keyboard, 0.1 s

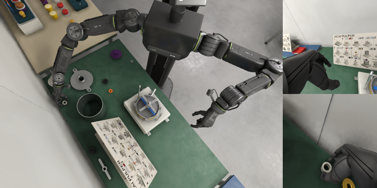R -448 1067 337, 25 95 -19, -62 1 -79, 22, tips 13 16 105, 12 64 105, 6 36 63, -8 34 55, -18 33 49. L 304 741 158, -44 89 12, 26 0 97, 26, tips 13 -13 105, 13 -66 105, 5 -37 62, -8 -34 55, -18 -33 50. Base. Camera 1844, 7 93 36, 100 -7 0

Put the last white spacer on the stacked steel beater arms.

-
